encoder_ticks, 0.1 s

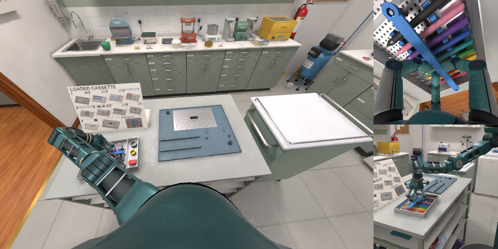R joints -61 59 37 -33 -102 -75, 399 479 44, -3 13 -99, -66 74 12, 19, tips 0 -18 135, 18 10 137, -14 8 136. Torso joints 664. Base. Camera 106 3 693, 63 2 -78, 3 -100 0
1356,2716,2466,1671,884,1199,19,0,-18,135,18,10,137,-14,8,136,664,0,0,2048

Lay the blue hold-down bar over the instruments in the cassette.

1356,2717,2457,1672,890,1203,4,0,-15,133,9,6,132,-8,5,131,664,0,0,2048
